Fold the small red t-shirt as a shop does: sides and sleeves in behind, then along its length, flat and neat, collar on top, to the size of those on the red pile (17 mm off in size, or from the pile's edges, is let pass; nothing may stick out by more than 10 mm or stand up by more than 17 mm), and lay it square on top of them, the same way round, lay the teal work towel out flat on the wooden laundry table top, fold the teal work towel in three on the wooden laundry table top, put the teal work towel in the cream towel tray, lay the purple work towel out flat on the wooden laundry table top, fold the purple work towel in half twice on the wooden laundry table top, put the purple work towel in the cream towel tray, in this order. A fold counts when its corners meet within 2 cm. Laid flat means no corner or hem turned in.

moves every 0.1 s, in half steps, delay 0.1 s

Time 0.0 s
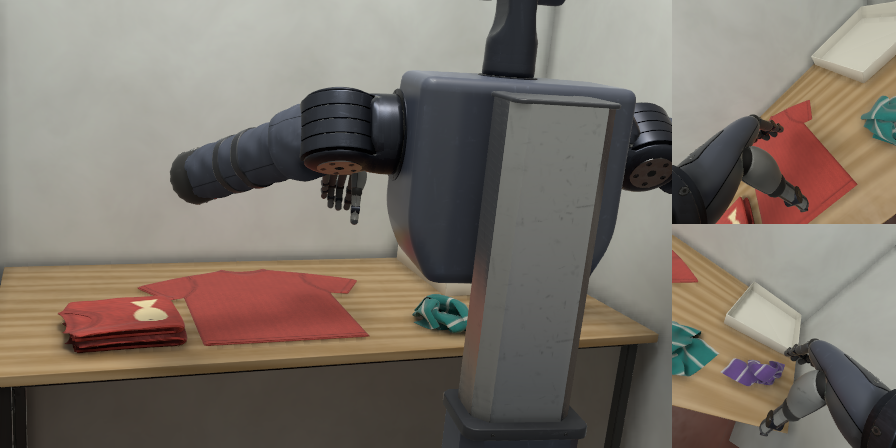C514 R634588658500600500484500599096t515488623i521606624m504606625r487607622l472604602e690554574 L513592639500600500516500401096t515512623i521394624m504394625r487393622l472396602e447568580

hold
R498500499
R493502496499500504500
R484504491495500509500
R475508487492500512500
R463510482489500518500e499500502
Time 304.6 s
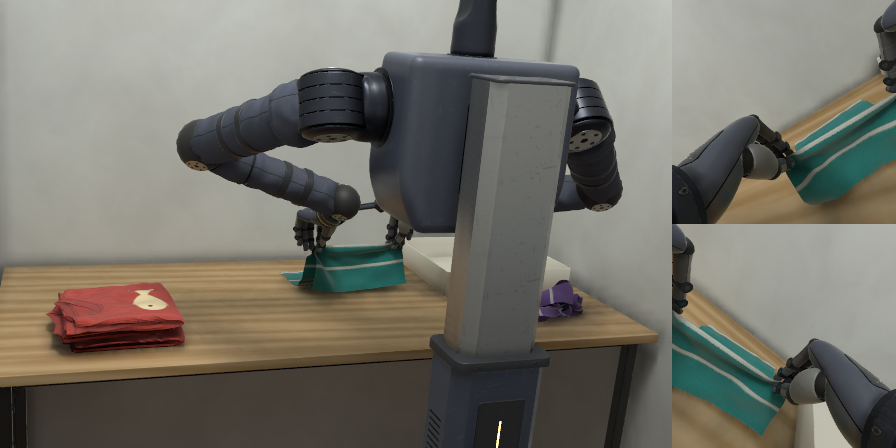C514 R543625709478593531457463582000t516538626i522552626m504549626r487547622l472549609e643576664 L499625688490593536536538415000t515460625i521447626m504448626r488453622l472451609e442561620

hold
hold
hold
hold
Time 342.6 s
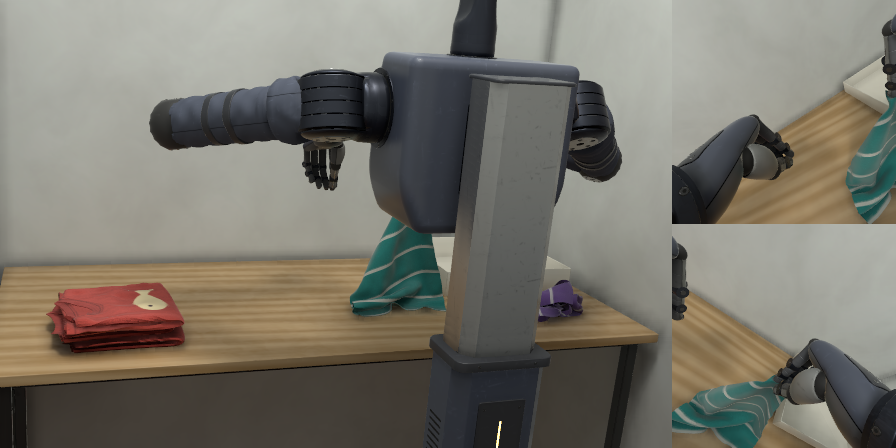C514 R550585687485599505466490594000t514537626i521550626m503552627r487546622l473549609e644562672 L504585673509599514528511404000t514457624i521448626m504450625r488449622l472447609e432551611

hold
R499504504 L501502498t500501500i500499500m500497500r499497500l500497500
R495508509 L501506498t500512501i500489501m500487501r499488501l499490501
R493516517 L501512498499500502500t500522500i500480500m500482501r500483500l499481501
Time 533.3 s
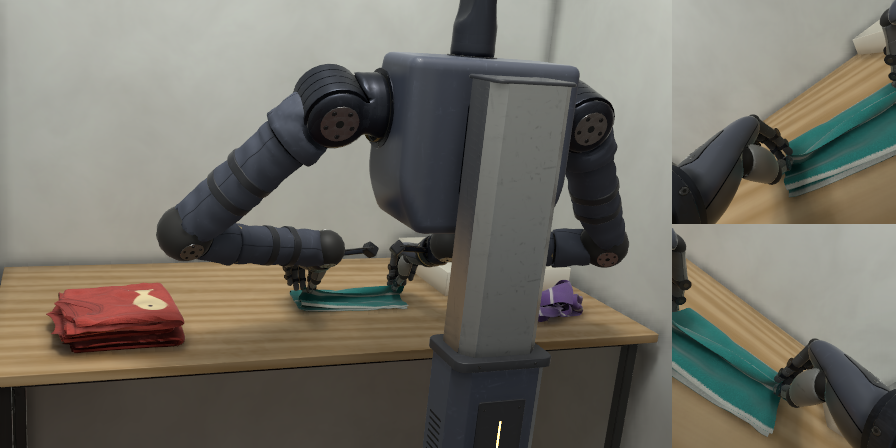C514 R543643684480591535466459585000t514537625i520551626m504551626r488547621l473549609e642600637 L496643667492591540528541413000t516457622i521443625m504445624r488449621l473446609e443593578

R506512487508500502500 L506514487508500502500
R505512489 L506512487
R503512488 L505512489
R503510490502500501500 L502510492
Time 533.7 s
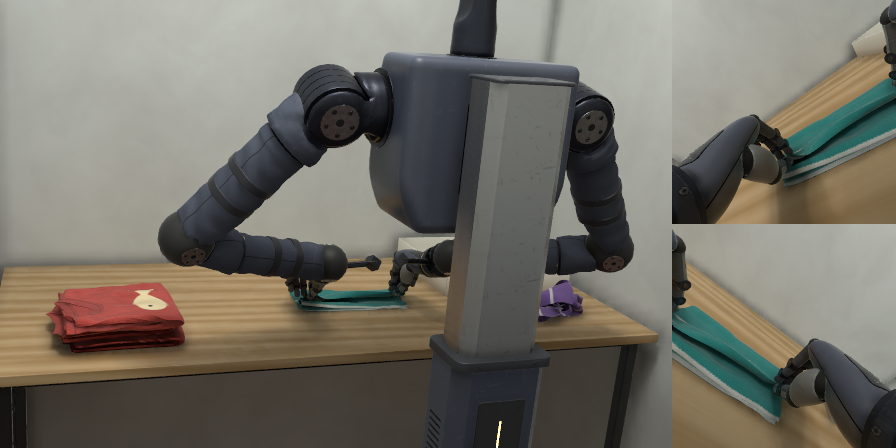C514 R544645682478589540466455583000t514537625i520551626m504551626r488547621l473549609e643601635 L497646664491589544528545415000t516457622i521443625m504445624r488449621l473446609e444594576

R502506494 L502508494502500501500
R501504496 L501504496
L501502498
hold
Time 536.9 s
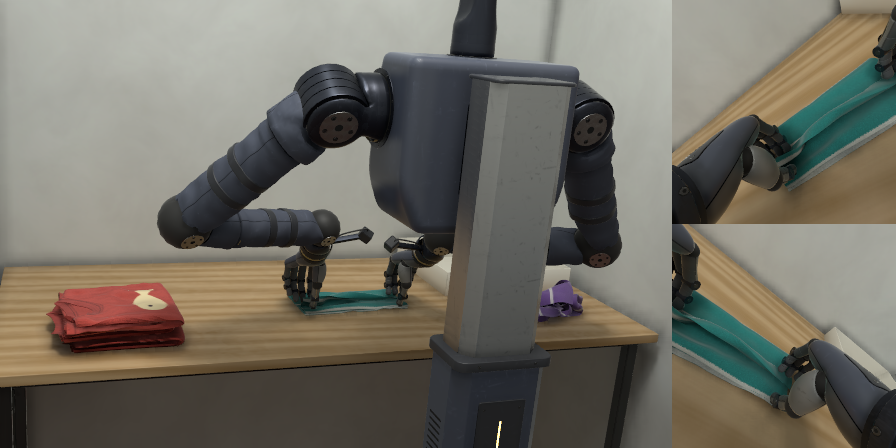C514 R544648680491599514466484592032t515523625i521571626m504571625r487571622l472573609e638600641 L497648663503600504531503405021t515471624i521435625m504435625r487435622l472433609e441589586

R497506503485500494500 L501504498
R498506501483500493500 L501504498502500501500
R499504502488500497500
L501502498
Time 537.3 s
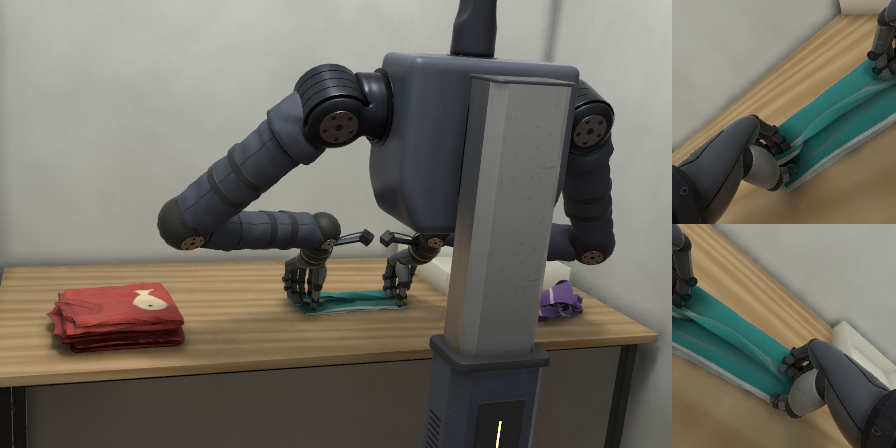C514 R544649680495600504465494594032t515523625i521571626m504570625r487571622l472573609e636600643 L497649663502600506531505405020t515471624i521435625m504435625r487435622l472433609e441590585

Lt499500500
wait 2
Rm500501501 Lt500501500
hold
R500502500 Lt500502500
Rm499501500
hold
Lt499502501
hold
R499502502499500498500t501491500i500508500m500509501r500508500l500508500 L500500500505500504500t499512500i500491500m500491500r500491500l500491500
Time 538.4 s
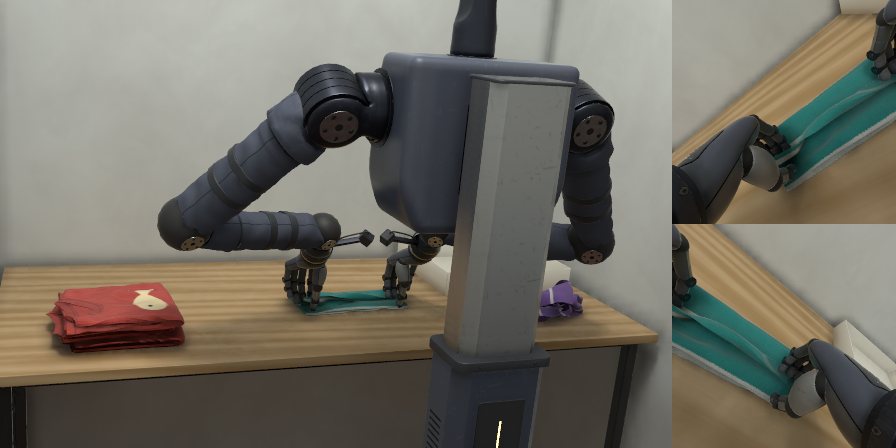C514 R544649680494600504465495594032t515523625i521570626m503571625r487571622l472573609e636600644 L497649663502600506531505405021t515471624i521435625m504435625r487435622l472433609e442590585

R498502506t501480499i500516500m500520500r500514500l500516500 L500498500517498507500t500518500i500487500m500487500r500489500l500487500
R498502508496498499500t501469498i500523500m501529499r500522500l500521497 L500498500521498506500t500519499r500489500
R498502508496498499500t500475499i500521500m501533497r500519500l500517495 L499498502519498505500t500515499l500494500
R498502508t500489500m501526496r500514499 L497500503513498506500
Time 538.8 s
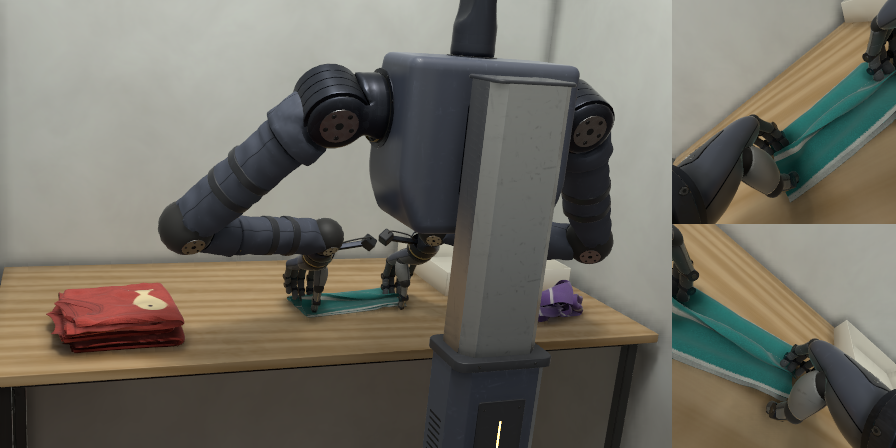C514 R544649681496600502464497593078t516499624i521590626m504594625r487590622l472593608e635599645 L497648663498599517531516406047t515485624i521423625m504423625r487423622l472421609e442592582

R496500507498498499500t499500501m500509499 L498500506507498504500
R496500507m500493502 L498500506506500502500t500504500
R496500507t500502500m500488503 L496502505506500502500t500502501
R496500505500498500500 L497502503t500499501
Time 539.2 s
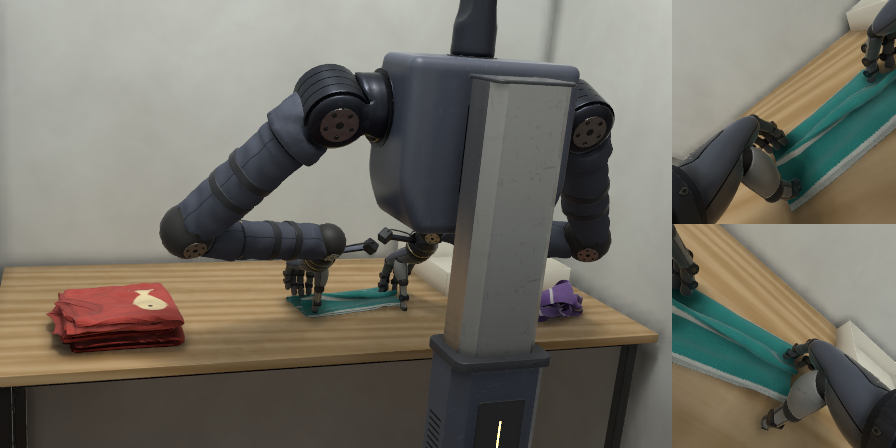C514 R544650682496600501463498593095t515494625i521599626m504608623r487599621l473597606e635599646 L497648665496598522532522408054t514492623i521422625m504422625r487422622l472419609e443592582

R496500505 L497502503504500501500t500496501
R496500507498498499500 Lt500495501
R496500507 L497502503504500501500t500494501
R498500508e497494510 Lt500494500
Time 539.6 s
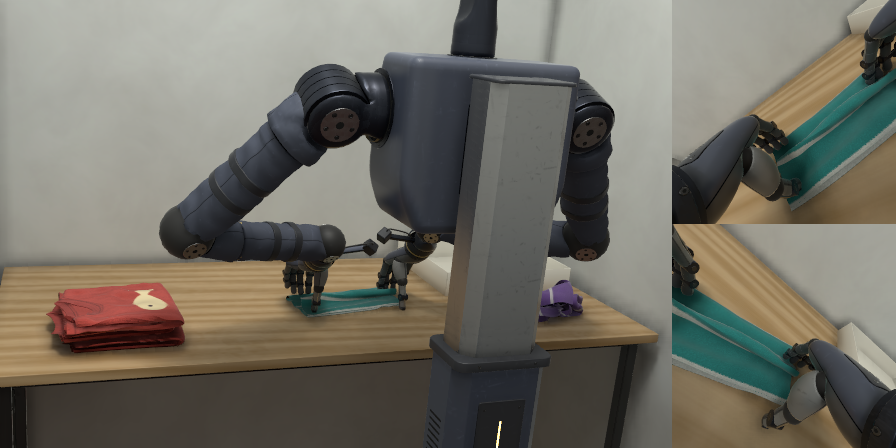C514 R543650683496600500462498593089t515495624i521599626m504600625r487599621l472598606e634599646 L496647665496597524532524408053t515490624i521422625m504422625r487422622l472419609e443592581

R498500506 Lt500495500
R498500506 Lt501496500
R496500505
R496500505
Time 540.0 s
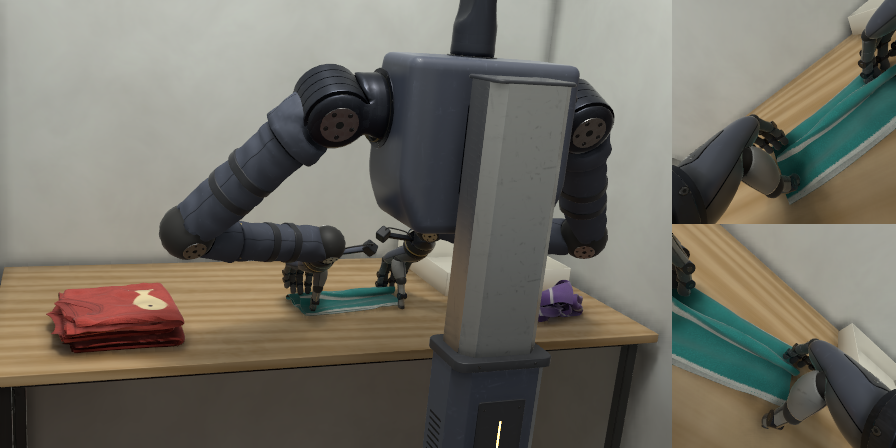C514 R542650685496600500462499592089t515495624i521599626m504599625r487599621l472598606e633598648 L496647665495597525532525408046t515484625i521422625m504422625r487422622l472419609e443592581

R496500505
R498500508500498500500
R498500508
hold
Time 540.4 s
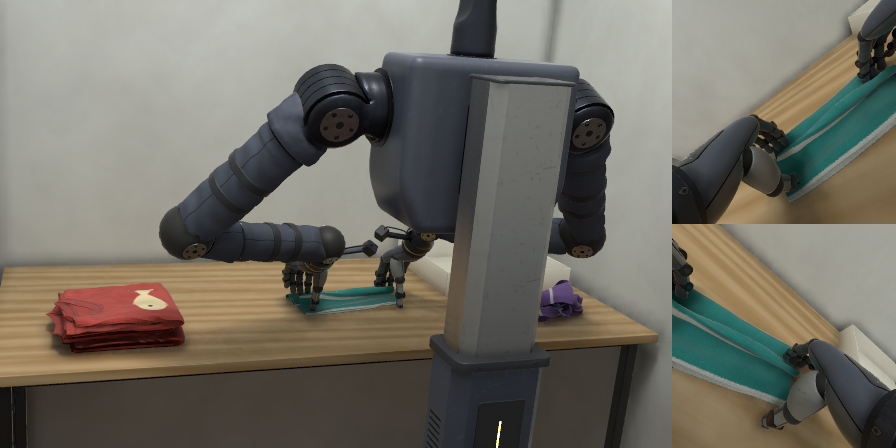C514 R542650686496600500461499592089t515495624i521599626m504599625r487599621l472598606e633598649 L496647665495597525531525408046t515483625i521422625m504422625r487422622l472419609e443592581

Lt500500499
hold
R500500500 Lt500501499
Lt500501500
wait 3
Lt500501501
R500498500
hold
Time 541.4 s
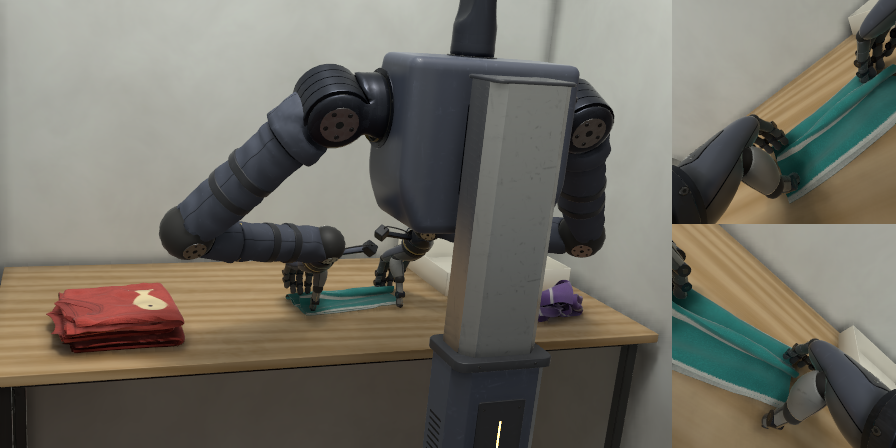C514 R541649686496600500461499592089t515495624i521599626m504599625r487599621l472598606e633598649 L496647666495597525531525408046t515484625i521422625m504422625r487422622l472419609e443592581

hold
Lt500502500
hold
Rt500505500i500497500m500496500r500495500l500496502
R498496501t500513500i500489500m500488500r500487500l500489503
R498490501m500488500r500487500l500489503
R498488501498498499500t500512500i500491499m500488500r500487500l500490501
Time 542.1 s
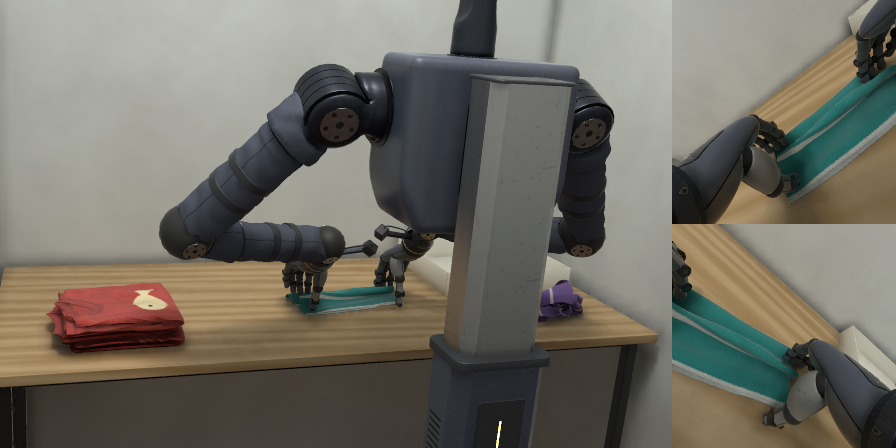C514 R541649686496600500461499592073t515503624i521592626m505592625r487590621l473590609e633598649 L496647666495597525531525408046t515484625i521422625m504422625r487422622l472419609e443592581

R498488501t500512500i500490500m499488500r500488500l500487500
R498490501t500512500i500489500m499488500r500488500l500488500
R496490501502498501500t500510500i500488500m500488500r500493500l500495500
R494490500t500507500i500490500m500495500r500495500l500497500 Lt499502500
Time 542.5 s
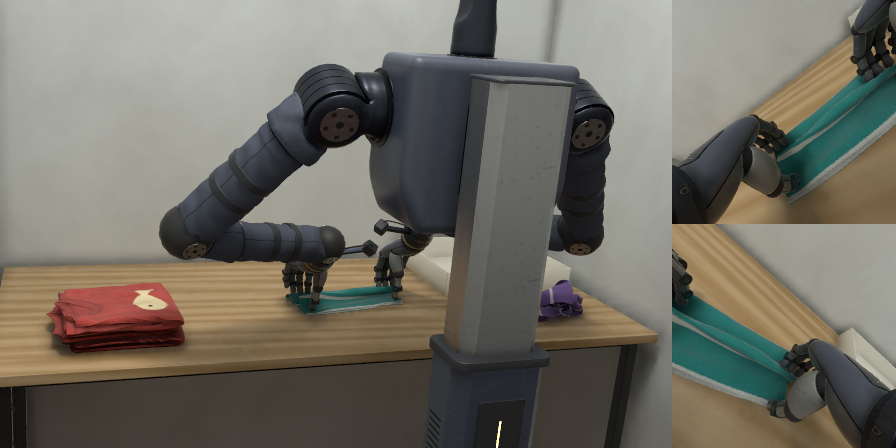C514 R541646687497600499460500592045t515518624i521579626m504577625r487575621l472575609e632597650 L496647666495597525531525408046t515484625i521422625m504422625r487422622l472419609e443592581

R494490500502498501500t500502500i500494500m500496500r500497500
R494492500504498501500t500499500i500499500m500499500r500496500l500496500
R493494502504496501500t500508498i500495499m500496499r500494500l500494500
R494496500t500502500i500499500m500499500r500499500l500501500 Lt500503499
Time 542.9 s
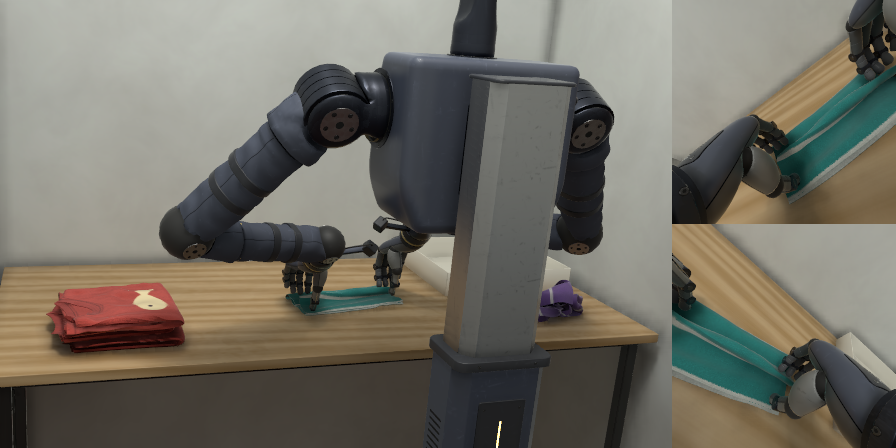C514 R539645687496600501459497591035t515521624i521572626m504571625r487570621l472572609e632597650 L496647666495597525532525408047t515484625i521422625m504422625r487422622l472419609e443592581

R496498501502498501500t500508499i500495499m500498500r500496500l500497500
R495502503501496502500t500498501i500501501m500501501r500503500l500503500
R495502503503496503500i500501500
R496502501505498504500 Lt500501501
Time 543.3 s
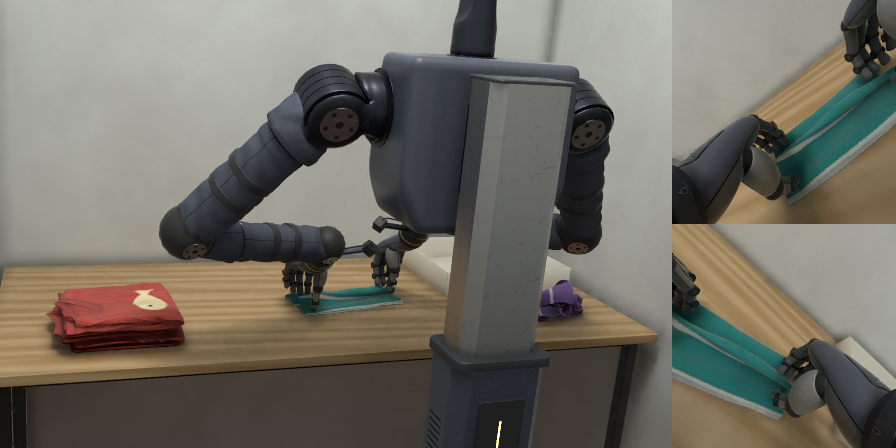C514 R538644687495600503456495590028t515526624i521569626m504570625r487569621l472571609e632597651 L496647666495597525532525408048t515485624i521422625m504422625r487422622l472419609e443592581

R496504499506496502500t500498500i500501500
R496504499506496502500
R498504499505496504500 Lt500501500
R500508500505498504500 Lt500501500
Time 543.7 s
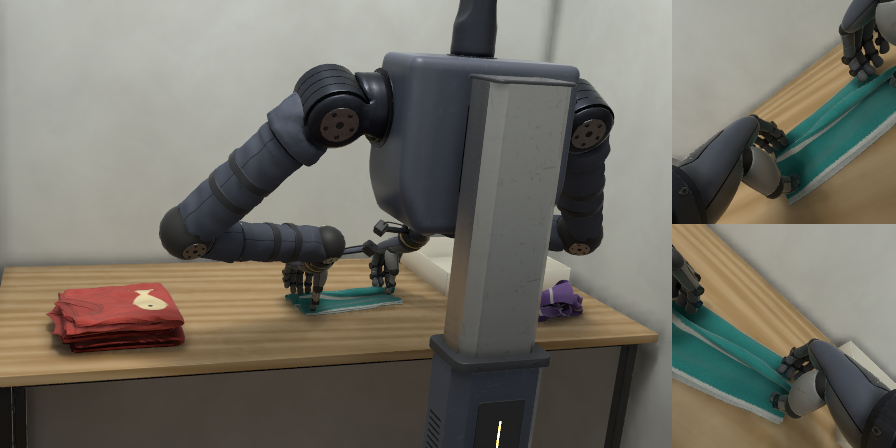C514 R537645688494600506454491589032t515524624i521570626m504571626r487571621l472573609e632597650 L496647666495597525531525408048t515485624i521422625m504422625r487422622l472419609e443592581

R500510500503498503500
R501512498504498501500
R501512498504498501500 L500502500t500500501
R500512500500498500500
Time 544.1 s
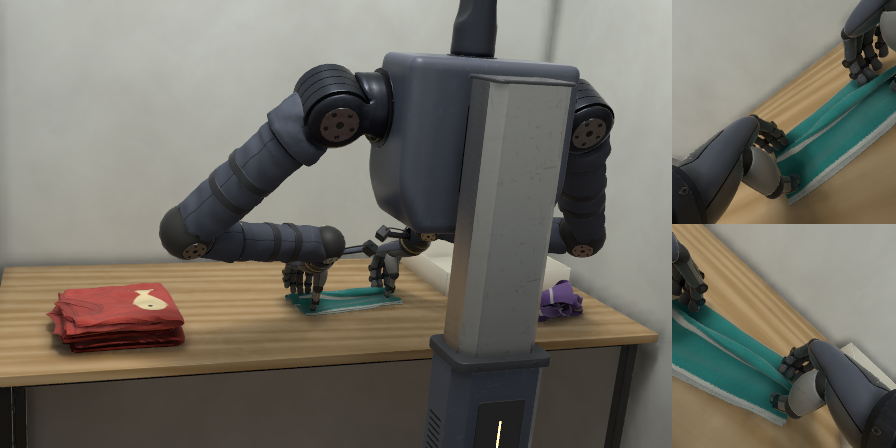C514 R537647688491599509453488587032t515523624i521570626m504571626r487571621l472573609e633598648 L496647666495597525531525408048t515485624i521422625m504422625r487422622l472419609e443592581

R499510502496498499500
R499508502491500495500
R499506502489500495500 Lt501501500
R498504501493500496500
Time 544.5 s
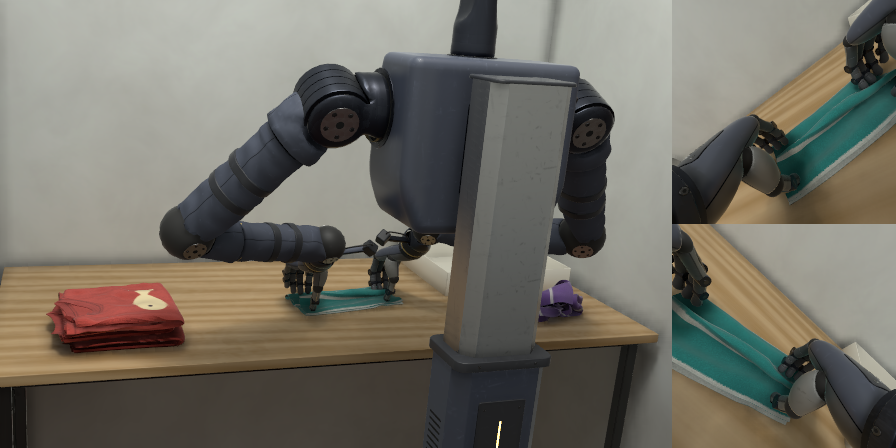C514 R537649687493600507452491587032t515524624i521570626m504571626r487571621l472573609e633598649 L496647665495597525531525408047t515484625i521422625m504422625r487422622l472419609e443592581

R499504502495500496500 Lt501501499
hold
R500502500
hold
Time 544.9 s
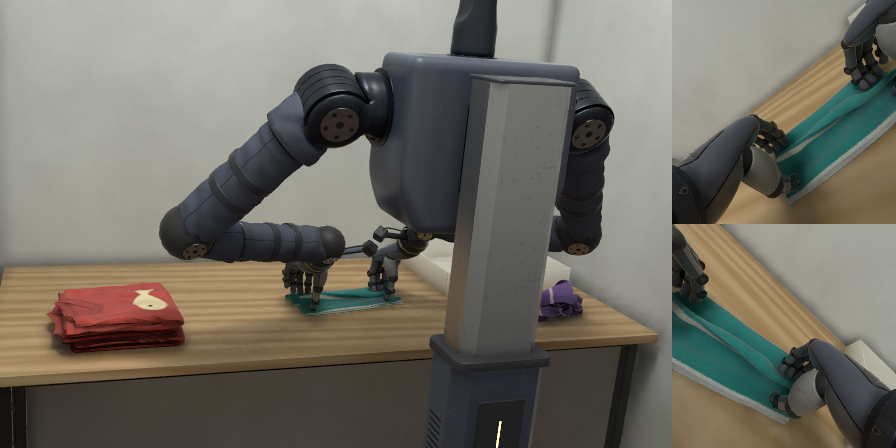C514 R537649688495600502452496587032t515524624i521570626m504570626r487571621l472573609e631597650 L496647665495597525531525408047t515484624i521422625m504422625r487422622l472419609e443592581

hold
R498502501t500492501i500507500m500507500r500506500l500507500
R497502503t500487500i500510500m500512499r500510500l500510500
R496502505t500485500m500513499l500508500e496494507
R496504505498500499500t500488500m500505500
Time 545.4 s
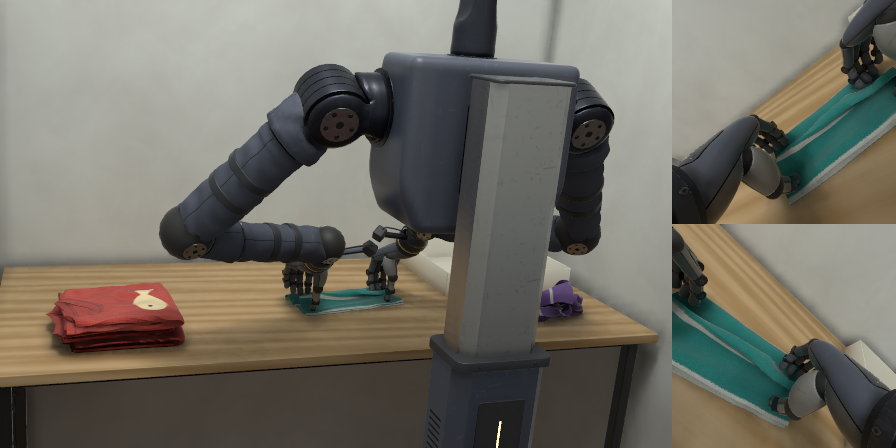C514 R536649688495600502452496587050t515514624i521579626m504581625r487580621l472582609e631597651 L496647665495597525531525408047t515485624i521422625m504422625r487422622l472419609e443592581

R498504506t500492500 Lt500500501
R499502504m500498501
R499502504m500498500
R496502505t500505500i500497500m500499500r500495500l500495500
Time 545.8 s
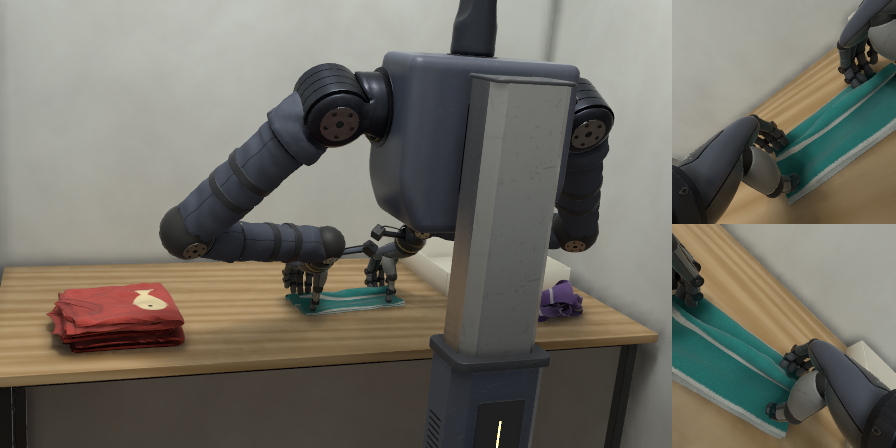C514 R536649689495600501452497588057t515509624i521580626m504581626r487581621l472582609e630596652 L496647665495597525531525408047t515484625i521422625m504422625r487422622l472419609e443592581

Rt500515499i500493499m500498499
R499502502t501526497i500489499m500496499
Rt502525496i499489498m500494499r500497500l500498500
Rt501513498m500494500r500494500l500495500
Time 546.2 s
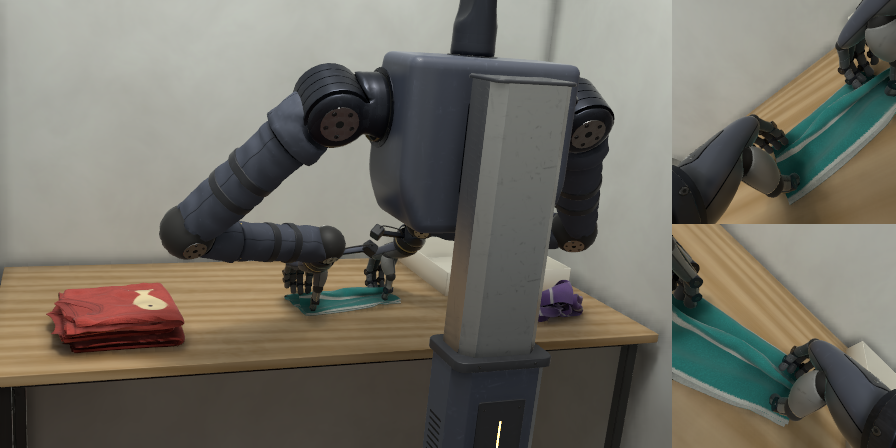C514 R536649690495600501452497588033t516526623i521571625m504578625r487576621l472577609e630596652 L496647665495597525531525408047t515484625i521422625m504422625r487422622l472419609e443592581

Rt500502500i500496500m500494500r500492500l500493500 Lt501501500
Rt499496502r500492500l501493500
Rt499495502i500500501m500497500l501494500
Rt499496501r500496500l500496500
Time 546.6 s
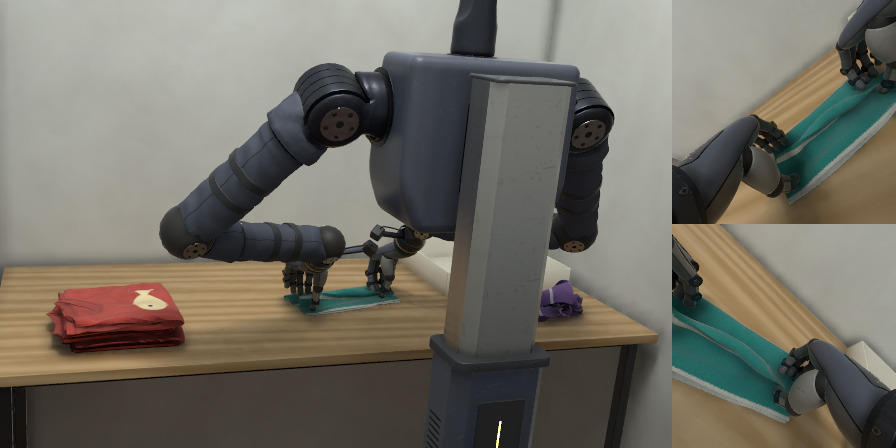C514 R536650690495600501452496587022t516531623i521566624m504571624r487567621l473569609e630596652 L496647665495597525531525408047t515484625i521422625m504422625r487422622l472419609e443592581

Rm500498501r500497500l500496500
Rt500497501
Lt501500499
Rt500498501r500499500
Rm500499500r500498500l500499500
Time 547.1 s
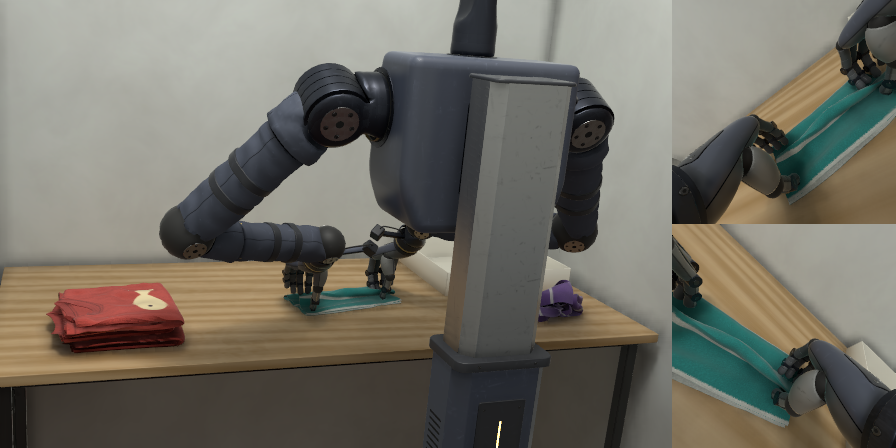C514 R536649690495600501452496588024t515528624i520566625m504569625r487563621l473565609e630596652 L496648665495597525531525408047t515484624i521422625m504422625r487422622l472419609e443592581

Ri501499501 Lt501501500
R500496500l500499500 L500496500
R500490500l500499500 L500488500
R500482500i500499500m500499500r500499500l500498500 L500480500
R500474500t500499500i500502500r500501500l500501500 L501472498t499500501
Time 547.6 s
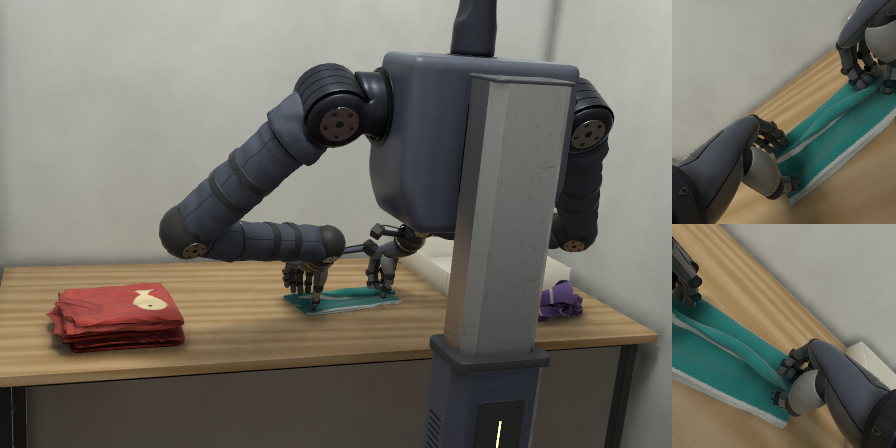C514 R536648690495600501452497588024t515527624i521565626m504568625r487562621l472564609e630596652 L496646665495597525531525408047t516485624i521422625m504422625r487422622l472419609e443592581

R498472501t500491500i500510500m500508500r501511500l500512500 L504468493e490490506
R496470501t500486500i500515500m500513500r500518500l501515500 L507466489t499499500
R496478501r500515500l500513500 L506476491
Rr500509500l500509500 L503488497
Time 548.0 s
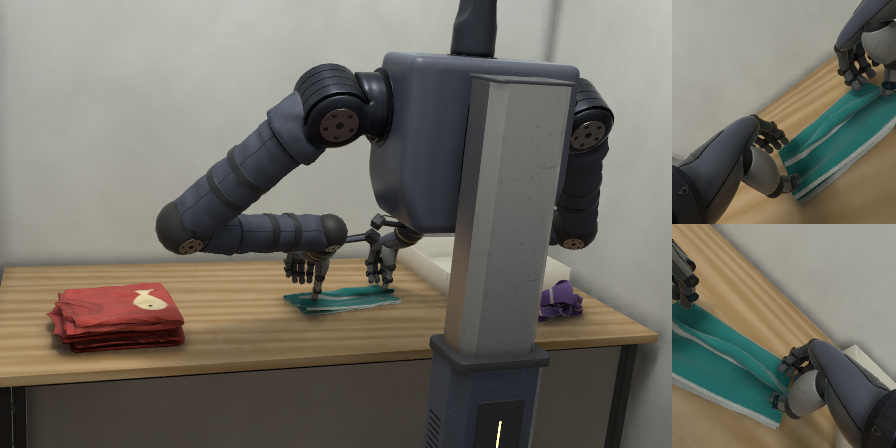C514 R535643690495600501452496588039t515520624i521574626m504575625r488572622l472573610e630595654 L497640664495597525531525409047t515485625i521422625m504422625r487422622l472419609e441590582

hold
hold
hold
Lt508496501i501494500m500498500
Lt534480497i501480499m500485503r500492501l500499500
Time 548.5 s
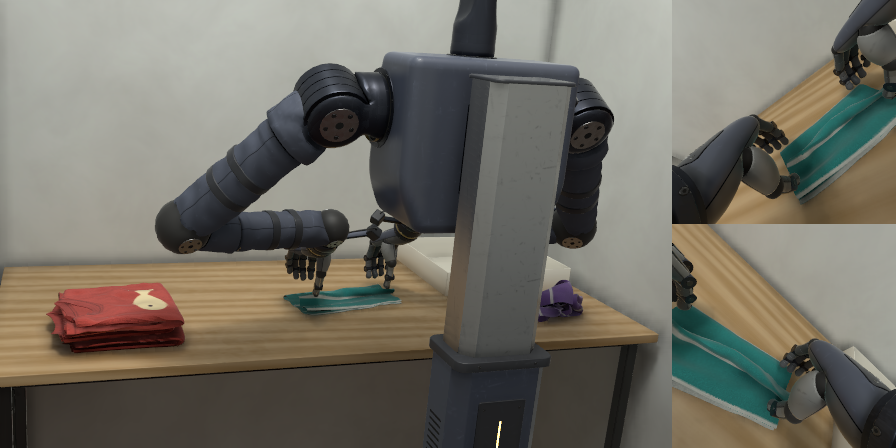C514 R535642690495600501452496587052t515513624i521580626m504580625r488580622l472582610e630595654 L497638664495597525531525409047t515484624i521422625m504422625r487422622l472419609e441590582

Lt551458483i504452486m500460500r499476500l497492498
Lt544440466i505446475m500443488r497455492l492475490
Lt512434456i504462478m501444475r496446478l490467483
Lt489451465i502484488r497463480l493473484
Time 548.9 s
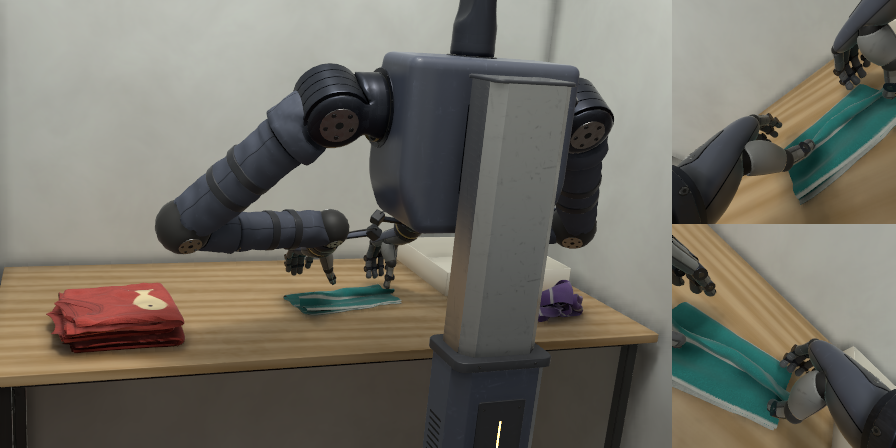C514 R535642690495600501452496587052t515513624i521580626m504580625r488580622l472582610e630595654 L497638664495597525532525409051t567445609i524377614m504382625r486396622l469409607e441590582

Lt489478483i501493493r498484488l496486489
Lt492494497i498502502m500500499r499496496
Lt497509507i492527520m499525516r500512509l500502502
Lt490523513i490560529m499577516r503555518l503526514
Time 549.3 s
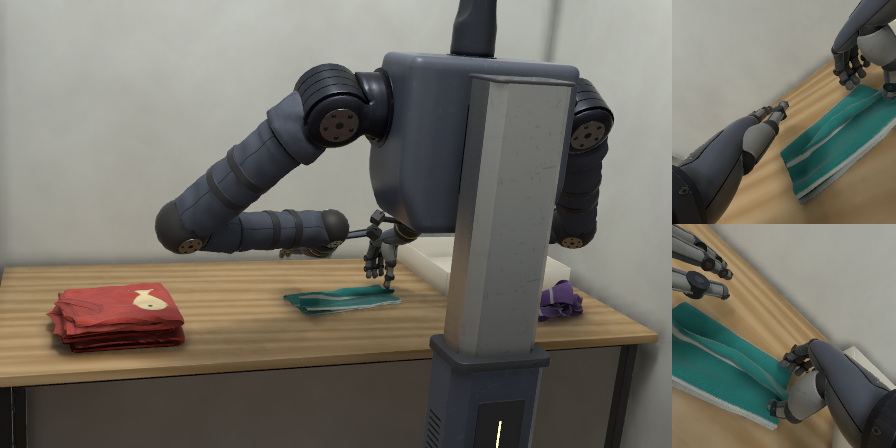C514 R535642690495600501452496587052t515513624i521580626m504580625r488580622l472582610e630595654 L497638664495597525532525409030t561400576i526359600m505349605r483360603l461382590e441590582

Lt480537510i493576520m501599479r506592492l512566504
Lt469544498i498561505m502573455r506580457l515573474
Lt475533493i501532498m502530460r504541448l510549458
Lt483520494m501505485l506514468
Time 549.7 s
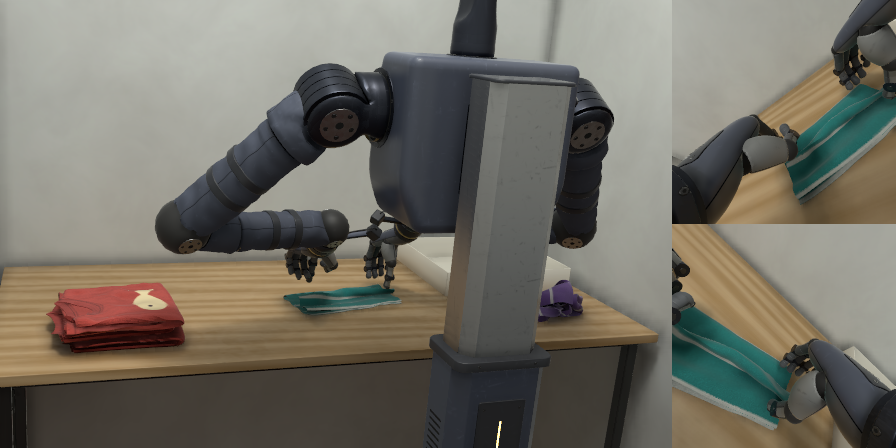C514 R535642690495600501452496587052t515513624i521580626m504580625r488580622l472582610e630595654 L497639664495597525531525409000t533441585i516442627m505454586r489457585l473458583e441590582

Lt494506497i500503499m501502493l503501489
Lt498502498i500503499m500500495r500501497l501500496
Lt499501503i499496501m500500498
Lt497504520i499479503m499498514r500502507l501501501
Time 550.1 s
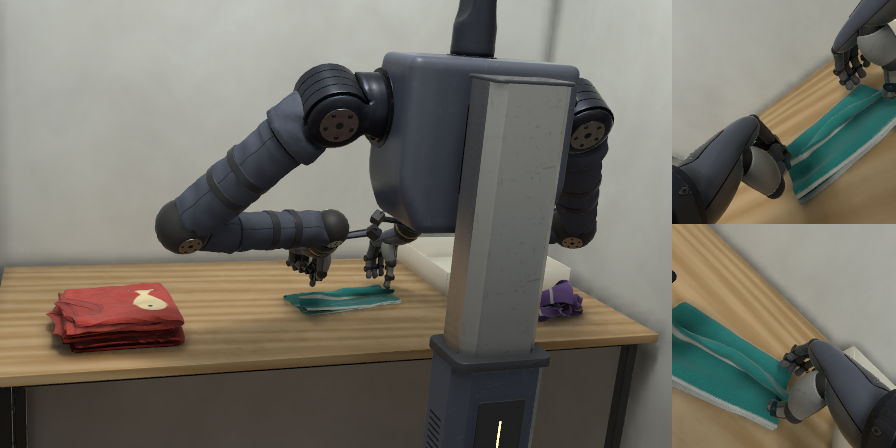C514 R535642690495600501452496587052t515513624i521580626m504580625r488580622l472582610e630595654 L497639664495597525531525409000t523454581i517450625m506456575r490460567l478462562e441590582

Lt495524540i498463503m498483537r499495532l501500519
Lt494548538i503458499m498451546r497463553l498482542
Lt495550521i502464496m499442533r498435544l493448541
Lt497535503i504478495m500455512r499441520l494438521
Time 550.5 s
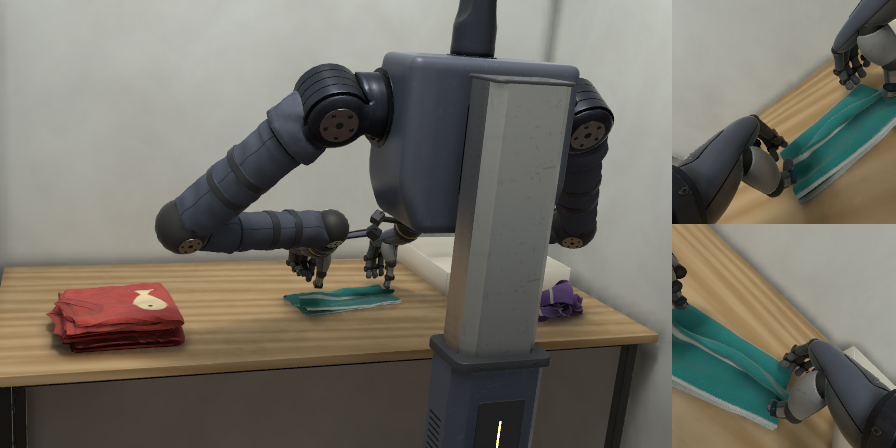C514 R535642690495600501452496587052t515513624i521580626m504580625r488580622l472582610e630595654 L497639664495597525531525409053t517487624i517411628m504426621r488442614l476456595e441590582

Lt499516498i503488497r500472502l498458501
Lr500489498l500482494
Rt500502500i500499500m500499500r500499500 Lt500501500i501498500m500500499r500498499l500494497
Rt500506500i500495500m500495500r500495500l500497500 Lt500486501i501509501m500510500r500507499l500508503
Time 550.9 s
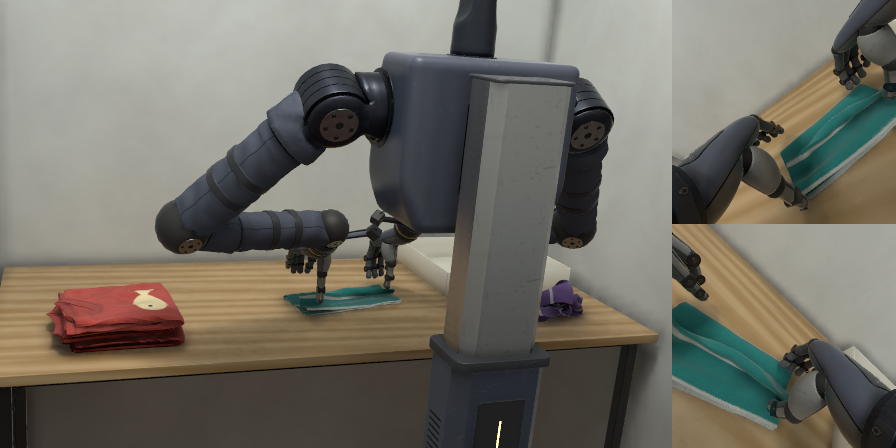C514 R535642690495600501452496587052t515513624i521580626m504580625r488580622l472582610e630595654 L497638664495597525531525409096t515512623i521395625m504394625r488396622l473403606e441590582

L499500502498500499500t500489501i500513501m500512500r500511500l500511504
Rt500505500i500494500m500495500r500495500l500497500 L499502502498498499500t500488500i500512500m500513500r500512500l500509503
R501500502500498500500t500504500i500496500m500496500r500496500l500497500 L499502504496496499500t500489500i500510500m500512500r500512500l500509501
Rm500499500l500496500 L497500503497496497500t500488500i500510500m500512500r500512500l500512500
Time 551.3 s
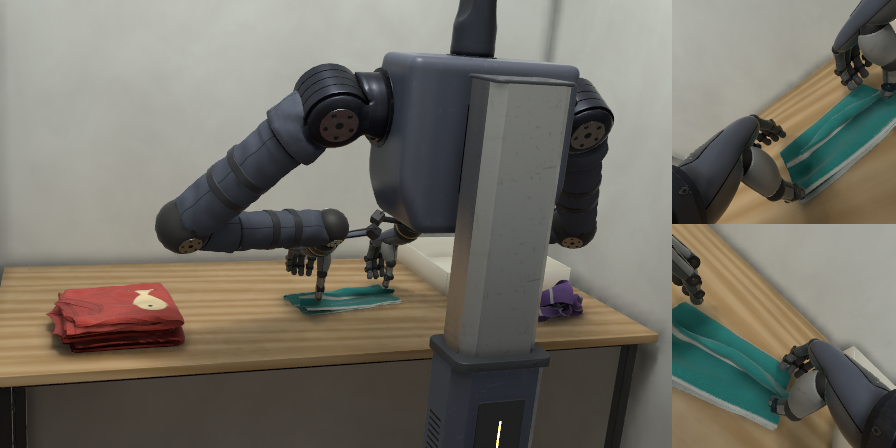C514 R535642690495600501452496587041t515519624i521575626m504575625r488576622l472579610e630595654 L497639664495597524532524408077t515499624i521409626m504407625r488406622l473412609e441590582

R501498502m500498500l500498500 L497500503495498496500t500487500i500511500m500512500r500512500l500512500
Rt500503500i500497500l500498500 L497502503495496496500t500489500i500510500m500512500r500512500l500504500
R502498501499498502500t499500500i500499500m500499500 L496502505494496498500t500499500i500503500m500503500r500505500l500499500
L496502505494496498500t500497500i500502500m500501500r500505500l500501500
